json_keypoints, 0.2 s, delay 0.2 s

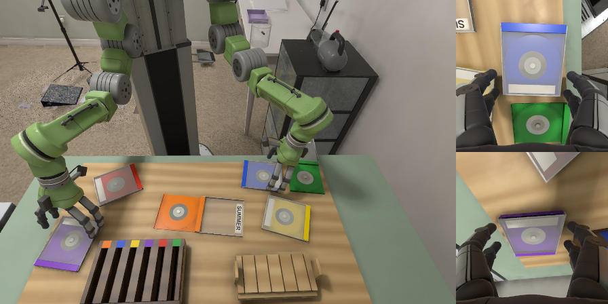R 416 -470 43, 20 -19 -96, 68 74 0, 117, tips 18 -67 147, 18 66 147, -18 66 147, -18 -66 147. L 560 118 41, -13 -16 -98, -77 64 0, 116, tips 18 65 147, 18 -66 147, -18 -66 147, -18 66 147. Base. Camera 864 -283 662, -55 38 -75, 53 85 4
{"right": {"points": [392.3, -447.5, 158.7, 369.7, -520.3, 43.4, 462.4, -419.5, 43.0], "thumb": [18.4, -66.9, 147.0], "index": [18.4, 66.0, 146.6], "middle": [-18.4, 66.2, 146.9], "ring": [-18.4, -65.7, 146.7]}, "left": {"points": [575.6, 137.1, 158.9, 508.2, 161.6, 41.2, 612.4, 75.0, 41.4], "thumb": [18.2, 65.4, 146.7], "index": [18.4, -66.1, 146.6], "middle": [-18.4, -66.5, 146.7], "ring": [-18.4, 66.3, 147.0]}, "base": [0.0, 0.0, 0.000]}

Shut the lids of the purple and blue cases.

{"right": {"points": [395.3, -453.0, 158.9, 380.9, -513.3, 42.3, 453.3, -429.8, 42.5], "thumb": [18.4, -53.9, 147.0], "index": [18.4, 52.9, 146.5], "middle": [-18.4, 54.4, 146.8], "ring": [-18.4, -52.7, 146.6]}, "left": {"points": [572.0, 133.8, 159.0, 516.4, 153.2, 40.6, 601.9, 82.2, 41.0], "thumb": [18.2, 54.8, 146.7], "index": [18.4, -53.0, 146.5], "middle": [-18.4, -53.9, 146.8], "ring": [-18.4, 54.7, 146.9]}}
